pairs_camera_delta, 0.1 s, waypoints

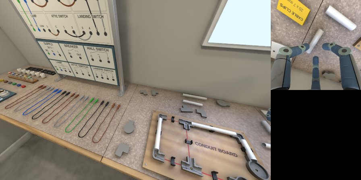R 709 167 446, 0 77 64, -95 -20 24, 39, tips 0 -28 146, 24 14 146, -24 14 147. Base. Camera 483, 0 -76 -65

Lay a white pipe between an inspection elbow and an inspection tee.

position x=+0 y=+11 z=+9 rotation rx=+0.2 ry=-0.7 rz=-0.6 grip=+7 thumb thumb_x=+0 thumb_y=-4 thumb_z=+0 index index_x=+4 index_y=+2 index_z=+0 middle middle_x=-3 middle_y=+2 middle_z=+0 | base forward=+0 left=+0 turn_left=+0.0
